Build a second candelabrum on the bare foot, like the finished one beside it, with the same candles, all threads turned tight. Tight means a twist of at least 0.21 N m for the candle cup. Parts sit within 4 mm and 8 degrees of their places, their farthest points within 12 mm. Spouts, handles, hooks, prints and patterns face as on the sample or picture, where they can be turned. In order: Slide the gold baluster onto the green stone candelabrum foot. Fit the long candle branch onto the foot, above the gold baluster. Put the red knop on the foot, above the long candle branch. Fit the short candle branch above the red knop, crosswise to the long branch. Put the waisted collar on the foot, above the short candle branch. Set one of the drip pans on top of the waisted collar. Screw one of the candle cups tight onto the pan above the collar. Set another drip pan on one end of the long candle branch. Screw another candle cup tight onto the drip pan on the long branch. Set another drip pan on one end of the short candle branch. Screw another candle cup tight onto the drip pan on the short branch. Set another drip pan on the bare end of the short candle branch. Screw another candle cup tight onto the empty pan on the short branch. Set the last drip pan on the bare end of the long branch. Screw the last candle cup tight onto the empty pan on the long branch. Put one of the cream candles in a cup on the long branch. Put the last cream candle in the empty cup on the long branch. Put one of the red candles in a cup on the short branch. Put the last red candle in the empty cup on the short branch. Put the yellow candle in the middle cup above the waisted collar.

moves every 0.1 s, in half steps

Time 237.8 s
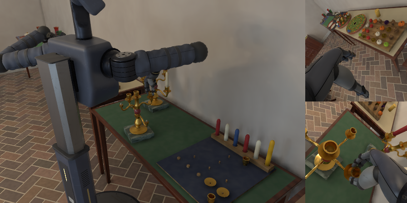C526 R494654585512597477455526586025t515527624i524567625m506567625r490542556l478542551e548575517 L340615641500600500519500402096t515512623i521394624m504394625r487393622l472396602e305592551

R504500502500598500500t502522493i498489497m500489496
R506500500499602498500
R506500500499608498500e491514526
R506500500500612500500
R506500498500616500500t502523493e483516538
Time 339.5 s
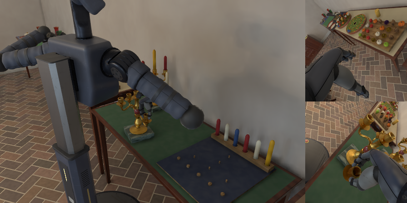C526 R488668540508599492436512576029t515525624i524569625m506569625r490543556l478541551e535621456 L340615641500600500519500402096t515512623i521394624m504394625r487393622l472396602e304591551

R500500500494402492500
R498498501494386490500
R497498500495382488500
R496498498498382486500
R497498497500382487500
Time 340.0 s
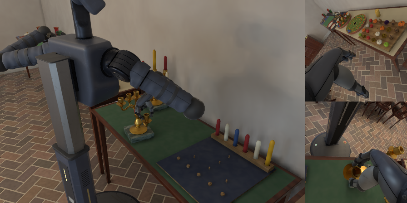C526 R488668541522597504404523486032t515523624i524570625m506570625r490543556l478541551e540623479 L340615642500600500519500402096t515512623i521394624m504394625r487393622l472396602e305591551

R502498496502382493500
R503498497502382499500e510482570
R503500497500382500500e522456576
R504500499500382500500e527432582
R504500499500382500500e523420580
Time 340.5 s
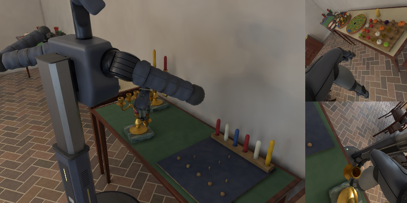C526 R488667540508597525470526408032t515523624i524570625m506570625r490543556l478541551e544615500 L340615641500600500519500402096t515512623i521394624m504394625r487393622l472396602e304591551

R504500502500382500500e515420576
R504500502500382500500e507426570
R504500502500388500500e502428561
R504500502498410501500e497434549
R503500500497438500500e497454534
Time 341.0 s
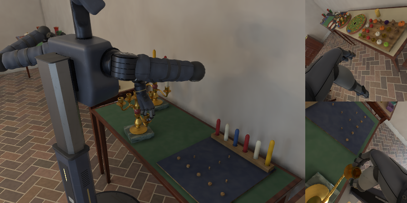C526 R488668541483596520563526427032t515523624i524570625m506571625r490543556l478541551e546595517 L340615641500600500519500402096t515512623i521394624m504394625r487393622l472396602e304591551

R500500500500468500500m500499500
R499498498500490500500r500499501l500500501
Rr500498502
R500500500r500498502
Rt500503500i500497500m500496500r500498509l501498508
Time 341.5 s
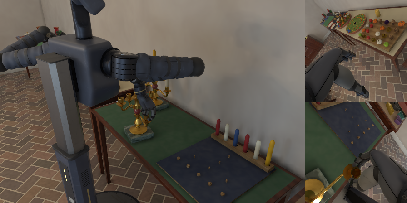C526 R488667540481597517573526436032t515523624i524570625m506570625r490541558l478541552e546592519 L340615641500600500519500402096t515512623i521394624m504394625r487393622l472396602e304591551

R500500500500502500500t500504500i500496500m500495500
R500500500500504500500i500496500m500499500
R500500500500512500500t500499500i500496500
R497500500500526500500t501503500i499499500m500497499
R497500500500562500500t501509498i499497499m500493498r500500498l500500498
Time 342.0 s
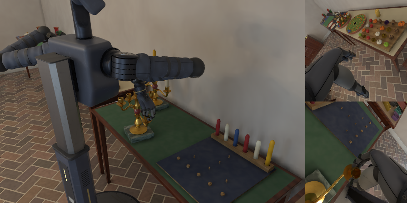C526 R488667540483597519566526429029t514524624i524567626m506569626r490540566l479539560e546593518 L340615641500600500519500402096t515512623i521394624m504394625r487393622l472396602e304591551

R496500498501598502500t501511498i499496499r500500497
R494502500501616502500t501510498i499495499m499492498l501500497
R494500500500618500500t501510498r500500497e509520455
R494500502500618500500i499494498m499492497r500500497l501501498
R495500504500618500500t501512497i499493498m500491497l500500498
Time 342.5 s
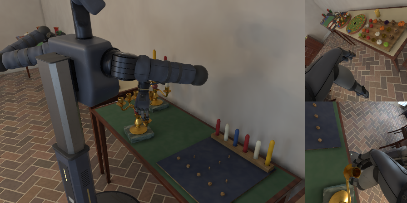C526 R488667540507597525475526407026t515527624i524567625m506568626r490540562l479540556e548599507 L340615641500600500519500402096t515512623i521394624m504394625r487393622l472396602e304591551

R495500504500618500500r500500497l500500498
R497500505503618500500l500500498e508504435
R498500507503618500500r500501497l500501498
R498500507500618500500
R501500507500618500500m500492497l500501498
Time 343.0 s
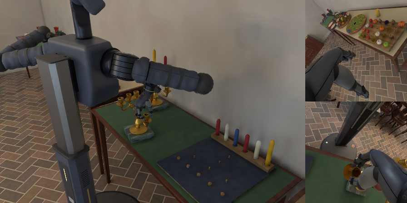C526 R488668540525597504405526481026t515527624i524567625m506568625r490541558l479541553e550602490 L340615641500600500519500402096t515512623i521394624m504394625r487393622l472396602e304591551

R502500509502618499500t500512497r499501498
R504500507502618499500
R505500506502616499500
R505500506502604499500t499512497r500502499l500501499
R505500506502586499500
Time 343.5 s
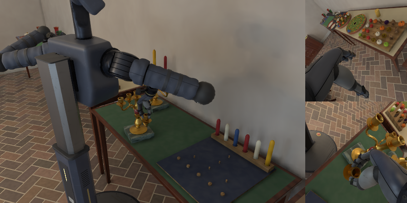C526 R487668540516597480437526573026t515527624i524566625m507568625r490542556l478541551e548605474 L339615641500600500519500402096t515512623i521394624m504394625r487393622l472396602e304591551

R504500505500552500500
hold
hold
R504500502500500497500
hold
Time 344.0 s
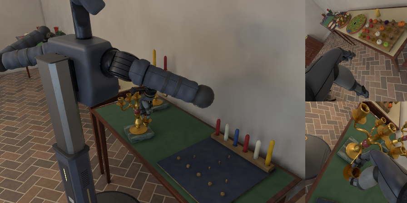C526 R487668541511597477456525586026t515526624i524566625m507568625r490543556l478542551e547607472 L340615641500600500519500402096t515512623i521394624m504394625r487393622l472396602e304591551

hold
R504500502500496500500t499509498i499496499m500494498
R504500502500494500500t500503499i500499499m500498499
R503500503499486498500t500499500i500501500m500501500
R501500502499472498500t500498500i500502500m500502500
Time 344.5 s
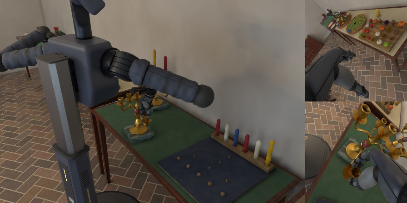C526 R488668541512597478452525584028t516525624i525567625m507568625r490543556l478542551e548607473 L340615641500600500519500402096t515512623i521394624m504394625r487393622l472396602e304591551

R499500498499436498500t499498500i500502500m500503500e513480521
R499500496500400500500i500502500
R499500496500384500500
R498500494500382500500
R498500494500382500500
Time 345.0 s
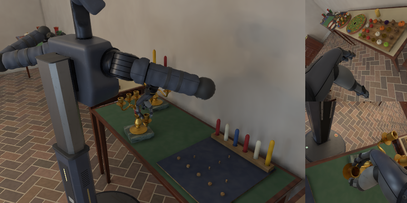C526 R488668541526597495405526519033t515523624i525570625m507571625r490543556l478542551e550602483 L340615641500600500519500402096t515512623i521394624m504394625r487393622l472396602e304591551

R499500496500382500500
R502500496500380500500e500488574
R503500497500380500500
R503500497500382500500
R503500497499382498500
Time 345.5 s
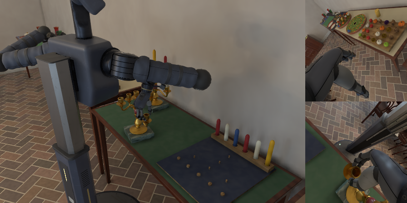C526 R488668541516597521441526424033t515523624i525570625m507571625r490543556l478542551e549600501 L340615641500600500519500402096t515512623i521394624m504394625r487393622l472396602e304591551

R506500498499382498500
R504500499500382500500e490480559
R504500502500382500500
R504500502500384500500
R504500502500388500500r500499501l500500501
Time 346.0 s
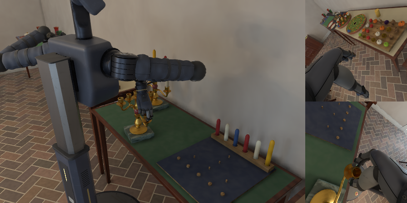C526 R488668541489597524541526413033t515523624i525570625m507571625r490543556l478542551e546595516 L340615641500600500519500402096t515512623i521394624m504394625r487393622l472396602e304591551

R503500503500400500500
R501500502499438498500r500499502
Ri499501500r500498503l501498503
R499500498500498500500r500499506l501497505
R500500500l500499504
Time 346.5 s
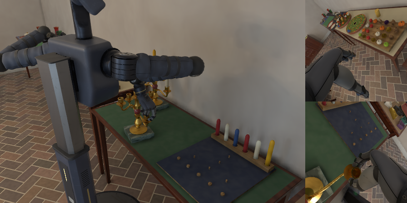C526 R488668541480597515577526442033t515523624i524570625m507571625r490541560l478540554e545592519 L340615641500600500519500402096t515512623i521394624m504394625r487393622l472396602e304591551

Rt500504500i500496500m500496500r500500507l501499506
R500500500500502500500t500505500m500495500
R500500500500506500500i500496500m500495500l501499503
R500500500500512500500t500499500m499500500
R499500498500526500500t500505499m499497499r500500499l500500499
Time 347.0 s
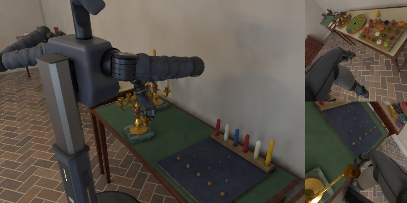C526 R488668541480597517575526439028t515525625i524567625m507569626r490541566l479539560e545592519 L340615641500600500519500402096t515512623i521394624m504394625r487393622l472396602e304591551

R497500497500562500500t501511497i499496499m499494498r500500497l500500497
R496500498500598503500t502514497i499495499m500493498
R496500498500614503500t501510498i499496499m500495498r500500497l501500497e507522462
R496500498500618500500i499495499m500494498r500500497l501501497
R494500500500618500500r500500497
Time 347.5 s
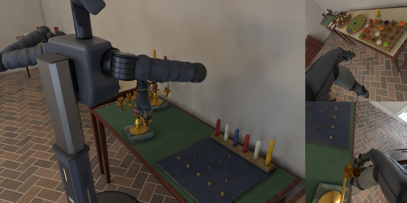C526 R488668540499597526503526403026t515527624i524567625m506569625r490540562l479539556e547597511 L340615641500600500519500402096t515512623i521394624m504394625r487393622l472396602e304591551

R494500502500618500500r500500497l500500498
R495500504500618500500r500500497l500500498
R495500504502618499500e511508433
R497500505502618499500t501511497i499493498m500493497r500501497l500501498
R498500507500618500500t500509498i499494499m500494498l500501498
